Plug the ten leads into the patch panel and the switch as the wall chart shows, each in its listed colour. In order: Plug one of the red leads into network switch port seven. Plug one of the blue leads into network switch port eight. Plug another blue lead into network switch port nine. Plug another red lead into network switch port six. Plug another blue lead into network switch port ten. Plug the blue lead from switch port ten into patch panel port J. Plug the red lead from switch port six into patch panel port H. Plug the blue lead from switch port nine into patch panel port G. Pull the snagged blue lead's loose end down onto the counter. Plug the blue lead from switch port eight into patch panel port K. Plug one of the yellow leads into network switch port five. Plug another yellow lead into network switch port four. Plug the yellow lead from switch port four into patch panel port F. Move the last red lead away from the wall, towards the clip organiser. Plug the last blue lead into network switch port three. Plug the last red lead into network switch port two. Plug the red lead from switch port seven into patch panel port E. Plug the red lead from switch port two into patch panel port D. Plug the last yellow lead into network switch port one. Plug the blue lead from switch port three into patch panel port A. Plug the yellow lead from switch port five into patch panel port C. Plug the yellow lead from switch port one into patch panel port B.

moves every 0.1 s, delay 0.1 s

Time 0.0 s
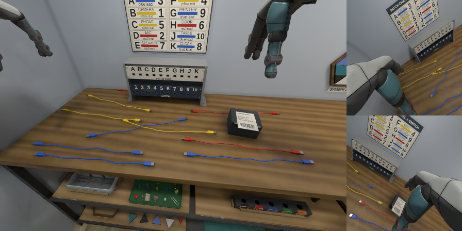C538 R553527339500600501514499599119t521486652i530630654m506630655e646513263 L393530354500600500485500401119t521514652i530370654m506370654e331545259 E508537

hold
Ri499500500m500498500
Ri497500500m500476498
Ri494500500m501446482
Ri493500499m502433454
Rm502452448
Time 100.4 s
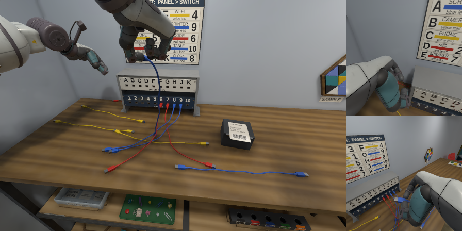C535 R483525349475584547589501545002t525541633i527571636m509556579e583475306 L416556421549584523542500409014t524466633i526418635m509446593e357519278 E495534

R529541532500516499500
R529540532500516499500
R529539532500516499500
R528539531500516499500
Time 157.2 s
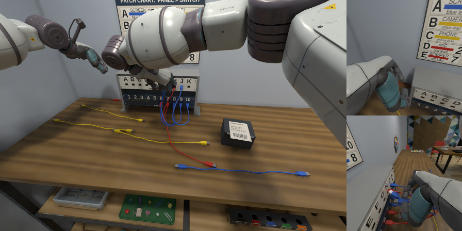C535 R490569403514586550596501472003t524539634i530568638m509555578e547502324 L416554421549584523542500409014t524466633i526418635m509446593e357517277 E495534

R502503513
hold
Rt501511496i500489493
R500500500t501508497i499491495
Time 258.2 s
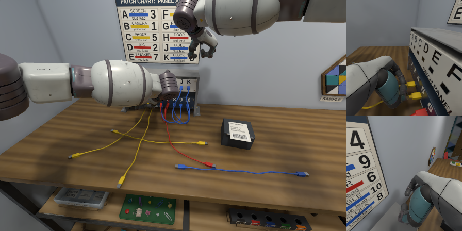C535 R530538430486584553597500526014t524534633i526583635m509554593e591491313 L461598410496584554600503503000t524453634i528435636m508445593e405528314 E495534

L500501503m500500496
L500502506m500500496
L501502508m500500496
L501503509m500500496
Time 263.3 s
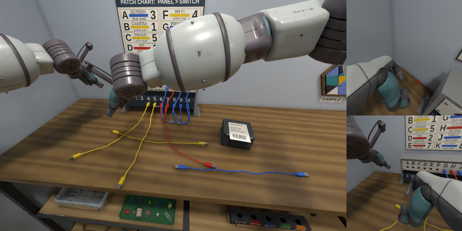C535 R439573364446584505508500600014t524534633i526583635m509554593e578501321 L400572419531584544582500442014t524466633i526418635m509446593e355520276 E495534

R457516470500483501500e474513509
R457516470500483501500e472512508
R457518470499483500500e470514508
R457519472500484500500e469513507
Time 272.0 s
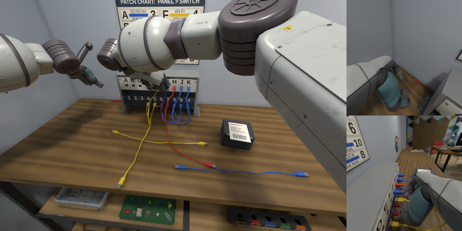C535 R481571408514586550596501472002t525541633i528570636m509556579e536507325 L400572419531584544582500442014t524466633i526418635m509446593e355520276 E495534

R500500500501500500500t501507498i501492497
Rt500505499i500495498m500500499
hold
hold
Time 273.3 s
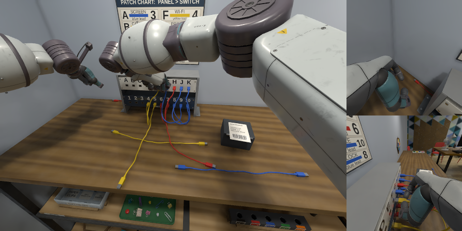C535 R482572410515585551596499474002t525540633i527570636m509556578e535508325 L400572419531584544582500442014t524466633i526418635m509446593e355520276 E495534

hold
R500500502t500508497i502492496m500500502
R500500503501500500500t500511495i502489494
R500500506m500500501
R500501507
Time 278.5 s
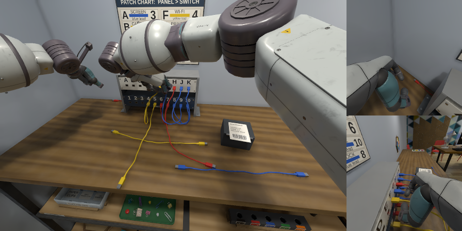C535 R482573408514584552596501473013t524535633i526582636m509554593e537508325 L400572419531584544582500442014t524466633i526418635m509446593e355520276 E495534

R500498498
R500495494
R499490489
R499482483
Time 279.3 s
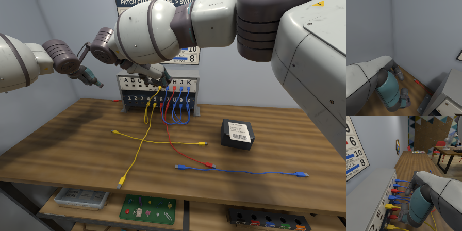C535 R482559401512584553597501477014t524535633i526582636m509554593e542500323 L400572419531584544582500442014t524466633i526418635m509446593e355520276 E495534

R514453520500488500500 L497513515500504500500
R515456524500488500500e517475489 L494523525500507500500
R515456525500488500500e516478490 L492530533501510500500
R515455525500488500500 L491535538501511500500
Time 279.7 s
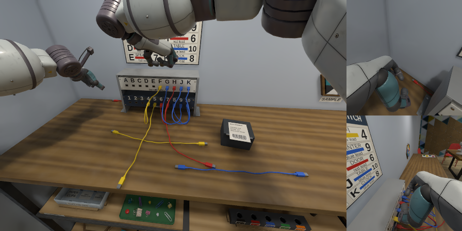C535 R488540409503584554600501493014t524535633i526582636m509554593e550489319 L398578427534585541577500436014t524466633i526418635m509446593e357523279 E495534

R515455525500487500500 L490536541501511500500
R515455525501487500500 L491538541501511500500
R515456525501487500500 L492538540502511500500
R514459523501488500500 L493539536502508500500
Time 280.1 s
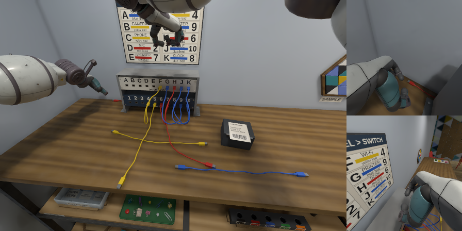C535 R493522419494584553599501511014t524535633i526582636m509554593e556483316 L395593442541585534565499424014t524466633i526418635m509446593e365532289 E495534

R512463520501490500500 L495538530501505500500
R509471515501492500500 L498531521
R506480511501494500500 L500522513
R503489506 L500511507
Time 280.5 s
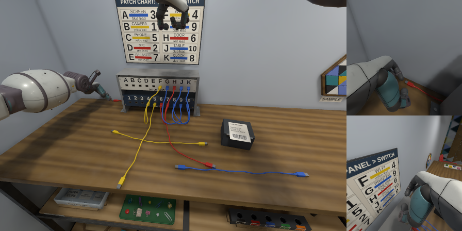C535 R497508427487584552597500525014t524535633i526582636m509554593e560479313 L394608453544584531559499419014t524466633i526418635m509446593e378546300 E495534

hold
hold
R500500500501500500500
hold
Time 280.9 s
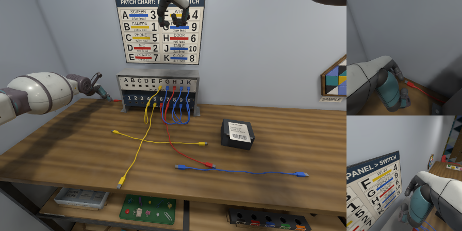C535 R498506427486584552597500526014t524535633i526582636m509554593e560479313 L394609454543584532560500420014t524466633i526418635m509446593e379547301 E495534

hold
hold
hold
L503504506500499500500
L506508512500498500500
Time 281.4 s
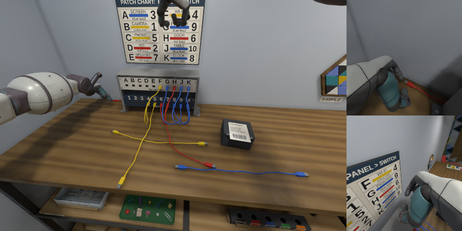C535 R498506427486584553597500526014t524535633i526582636m509554593e560479313 L394609454543584532560500420014t524466633i526418635m509446593e379547301 E495534

L510512516500497500500
L509512516500497500500
L508514515500497500500
L505515512
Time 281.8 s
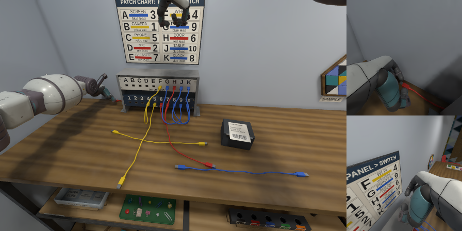C535 R498507427486584553597500525014t524535633i526582636m509554593e560479313 L398613460543584533562499422014t524466633i526418635m509446593e387550306 E495534

L504515509
L503519507499501500500
L503519505i499495501
hold
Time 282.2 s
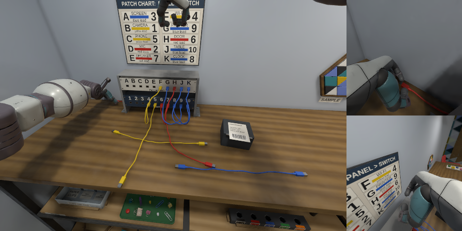C534 R498506427486584553597500526014t524535633i526582636m509554593e560479314 L397617464540583539566504425012t524466633i526422634m509446593e392553310 E495534

Li499493502
Li499492503
Li498491503
Li498490504
Li498489504
Li498488504
Li498487505
L504506504494501497500i498486505
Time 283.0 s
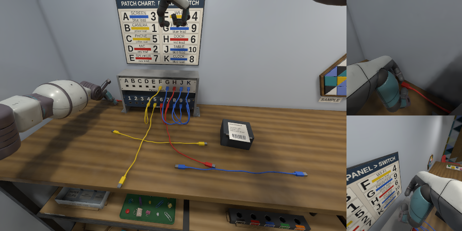C534 R498506427486584553597500526014t524535633i526582636m509554593e560479314 L397617463538583540565506424012t524466633i526422633m509446593e391553310 E495534

L500500502494498497500i498485505
L500500503495498497500i498485505
L502505508i498486504
L504510509
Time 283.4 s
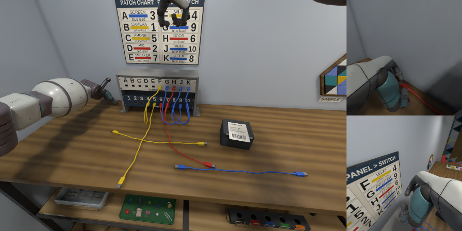C534 R498506427486584553597500526014t524535633i526582636m509554593e560479314 L396616463538583541570503428014t524466633i526418636m509446593e390551309 E495534

L505513509496503499500
L504513509
L504512508
L505510508494498491500
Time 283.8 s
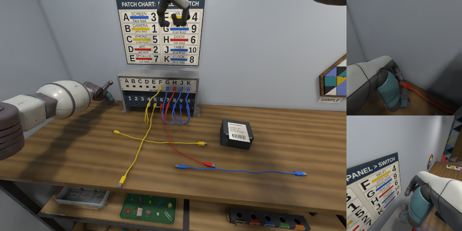C534 R498505427486583553597500526014t524535633i526582636m509554593e560479315 L396618464533585541566510425013t525466633i525418636m509446593e393553311 E495534

L505510509i498488501
Li499488501
Lt498501501i499488501
Lt497501501i499488501
hold
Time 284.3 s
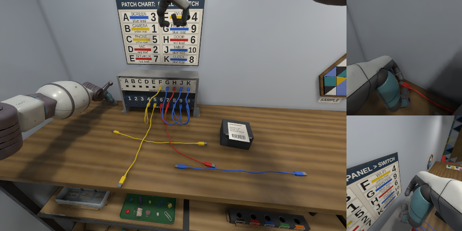C534 R498505427486583553597500526014t524535633i526582636m509554593e560479315 L395618464533585541565511425013t526465632i525417636m509446593e392553311 E495534

Li499488501
L504506508t496501502
L499500504493495490500i499489501
R499507508 L500499503t495502502
L505503506494497492500
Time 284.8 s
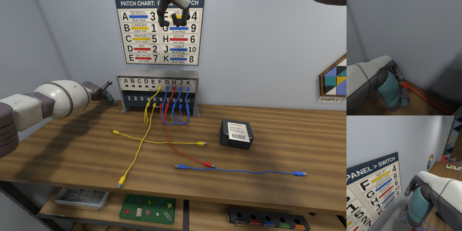C534 R498506427486584553597500526014t524535633i526582636m509554593e560479314 L395617463535584541569507428013t523465633i526417635m509446593e391552309 E495534

L508507507t498502501
L507511507t500502501i499489502
L506512506
Lt501502501
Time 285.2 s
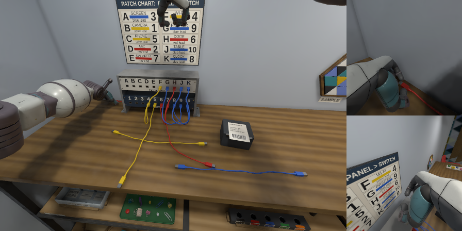C534 R498506427486583553597500526014t524535633i526582636m509554593e560479315 L396617464536583542571504430014t522466634i526418634m509446593e393552311 E495534

L504512505i499489503
Lt502499499i500496501m500500499
Lt502496498i500501500m500500497
Lt502493497i501504499m500501496
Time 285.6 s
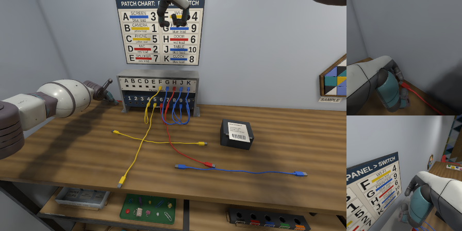C534 R498506427486583553597500526014t524535633i526582636m509554593e560479315 L396618464536583542571504430014t524466633i526418634m509446593e393553311 E495534

Lm500500496
Lt500497500i500501500m500500496
Li500499501m500500496
L507508503m500500496
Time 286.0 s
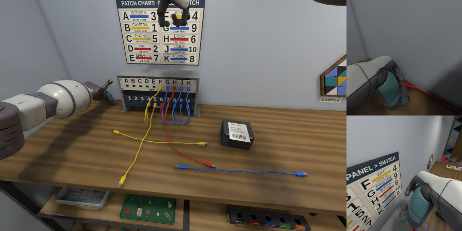C534 R498506427486584553597500526014t524535633i526582636m509554593e560479314 L395618464535584542571506429006t525460631i526422633m509446587e393553311 E495534

L503503502495500496500t499501501m500500496
L500498501495498496500i500499501m500499498e504493503
L505497501495499498500t499505501i499497501m500500501
L512498501m500500503
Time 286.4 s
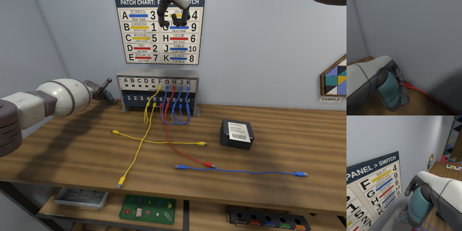C535 R498506427486584553597500526014t524535633i526582636m509554593e560479313 L395617463536583543574502433006t524461632i527423634m509446583e393551309 E495534

L513501501m500500504
L510504501t500502501i499496501m500499508
L507505501t500502501i499496501m500500507
hold
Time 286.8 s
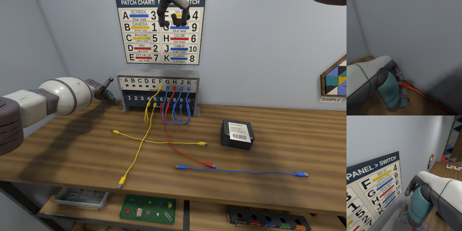C534 R498506427486584553597500526014t524535633i526582636m509554593e560479314 L397618463536584541574501433012t524465633i526420634m509446590e394550311 E495534

L505504502
Li499497501
Li499496502
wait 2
L502503501t500497500i500502501
L499503501t500495500i501504500
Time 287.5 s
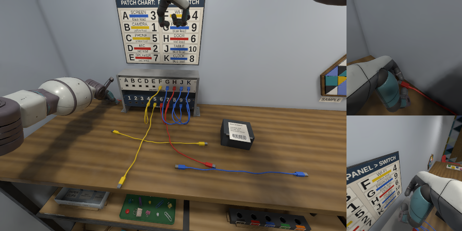C534 R498506427486584553597500526014t524535633i526582636m509554593e560479314 L397618463536584541574501433013t524465633i526418635m509446593e394550311 E495534

L499503501i501505500
L500501500i501505500
L501497497i501505500
L501492493i501505500
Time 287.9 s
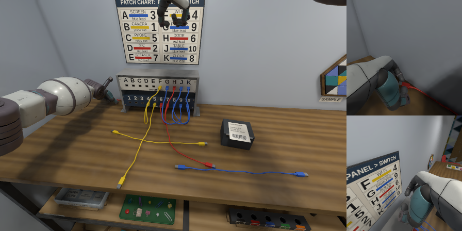C535 R498506427486584553597500526014t524535633i526582636m509554593e560479313 L397618463536584540574501432006t525461633i527424635m509446593e394550310 E495534

L500487491t500501500i500499500
L499485491t500499499i500502499m500500499
L500490494t501495498i501506498m500501496
Lt501494498i501507498
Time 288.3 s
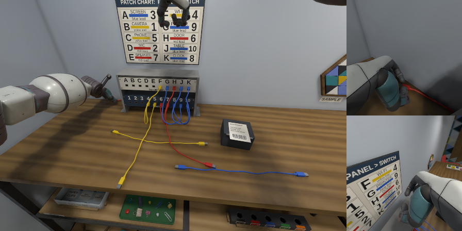C535 R498506427486584553597500526014t524535633i526582636m509554593e560479313 L397613460537584540573501432004t524461633i527427635m509446592e389546307 E495534

Lt500499501i500500501m500500501
Lt499498502i499500502
Lt499498502i500503502
L498499497t499496500
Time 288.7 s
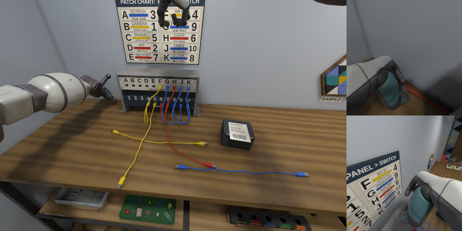C535 R498507427486584553597500526014t524535633i526582636m509554593e560479313 L397613459537584539573500431000t524457633i527430636m509446592e388545307 E495534

Lt500495500i501504500
L498499498t500495500
Lt500496500
Lt500499499i500502499
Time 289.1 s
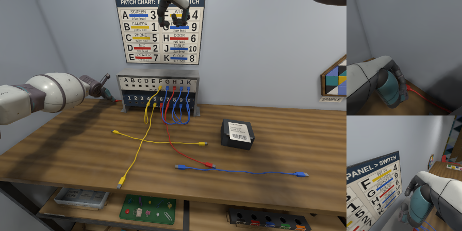C535 R498507427486584553597500526014t524535633i526582636m509554593e560479313 L396612459537584539573500431000t524452634i528434636m509446592e387545306 E495534

Li500503498
Lt500504499i499497499
L500500500t500510501i498488500
Lt500513500i498483500
hold
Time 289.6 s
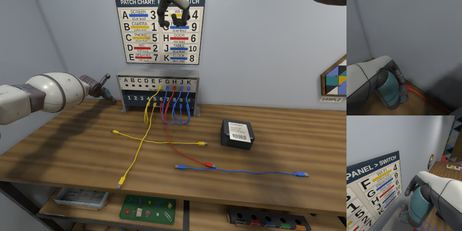C535 R498507427486584553597500526014t524535633i526582636m509554593e560479313 L396612459537584539573500431001t524458634i527427635m509446592e387545306 E495534

hold
hold
hold
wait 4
L503503505500504500500
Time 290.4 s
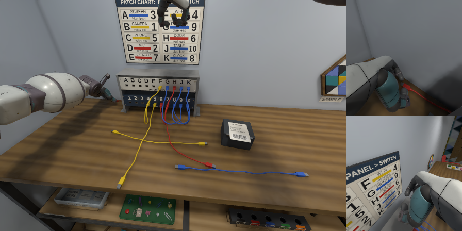C535 R498507427486584553597500526014t524535633i526582636m509554593e560479313 L396612459537584539573500431013t524465633i526418635m509446592e387545306 E495534

L506507510501507500500
L506512509501506500500
L504514505500503500500
L500509502500501500500
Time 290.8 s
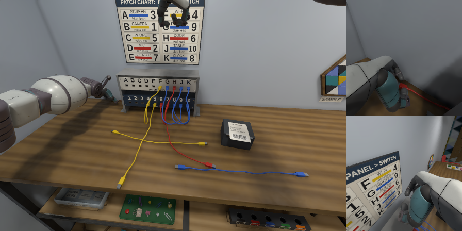C535 R498507427486584553597500526014t524535633i526582636m509554593e560479313 L398616461540584537568500426013t524465633i526418635m509446592e390549308 E495534

L501505501
hold
hold
hold
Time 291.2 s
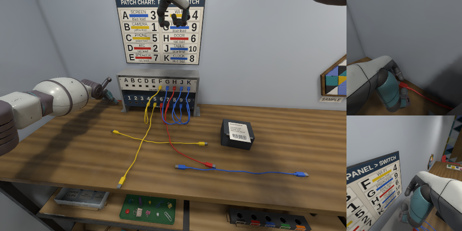C535 R498506427486584553597500526014t524535633i526582636m509554593e560479313 L398617462539584538568501427013t524465633i526418635m509446592e391551309 E495534

Li500499500
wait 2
Lt500497500i500503500
Lt500495500i500505500
hold
Li500505500
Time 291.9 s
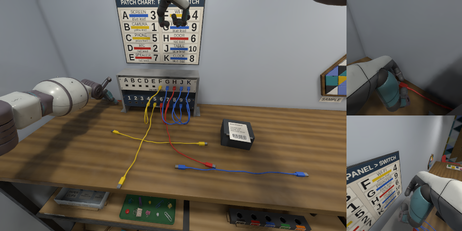C535 R498506427486584553597500526014t524535633i526582636m509554593e560479313 L398617462539584538568501427010t524463633i526420635m509446592e391551309 E495534

Lt500502500i500501500
Lt501499498i501504498m500500498
Lt501493497i501508496m500501496
Lt501491497i502509496
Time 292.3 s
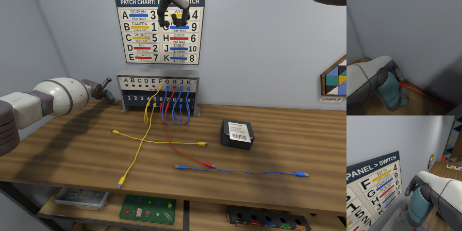C535 R498507427486584553597500526014t524535633i526582636m509554593e560479313 L398617462540584537568500426007t524462633i526424635m509446592e392551309 E495534

Li501506498m500500496
Lt500497499i500503500m500500496
L499496497t500498500i500502501m500500496
L499489492i500502500m500500496
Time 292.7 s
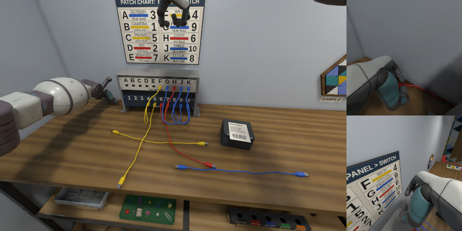C535 R498507427486584553597500526014t524535633i526582636m509554593e560479313 L398617462540584537567500426001t525458632i527428634m509446587e392551309 E495534

L494483484500498500500t500497499i500504499m500500496
L487482475500495500500t500496499i501504499m500500496
L481484469500492499500t500495498i501505498m500499497
L479487468500490499500t501494498i501506497m500499498
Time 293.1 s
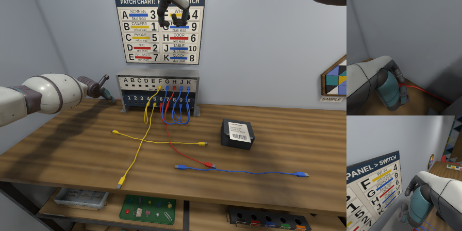C535 R498507427486584553597500526014t524535633i526582636m509554593e560479313 L396612456538584538570501428001t524458633i527428635m509446582e382544303 E495534

L478490468499489499500t501493498m500498498
L478493468499489500500t501492497i501507496
L479494466499490500500t501491496i502508496
L480494465499490500500e475487476
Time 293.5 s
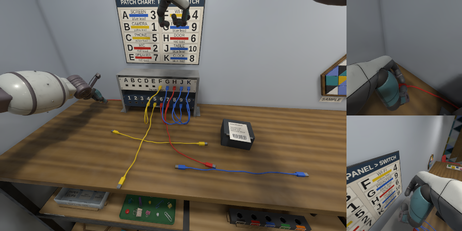C535 R498507427486584553597500526014t524535633i526582636m509554593e560479313 L387608443532584544580501440001t524458633i527429635m509444579e368536293 E495534

L481496464498489499500t501490495i502510495e477488475
L483497464499489499500t501490496e478491475
L484499463499490500500
L485499463499490500500
